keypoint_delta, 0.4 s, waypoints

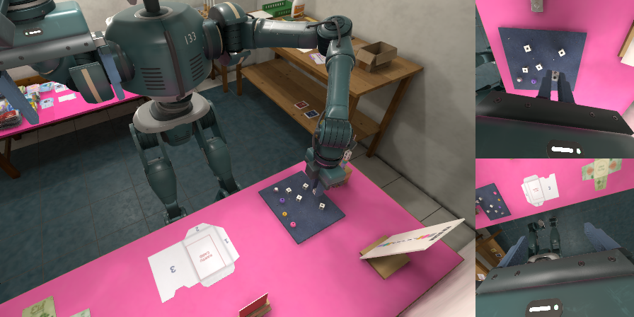R -244 215 324, 0 100 0, -88 0 -47, 110. L 209 599 440, 1 100 0, 33 0 -94, 13. Base. Camera 702, -2 73 69, 100 3 0

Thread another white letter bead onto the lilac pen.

R500500500 L547421547500500505498499495
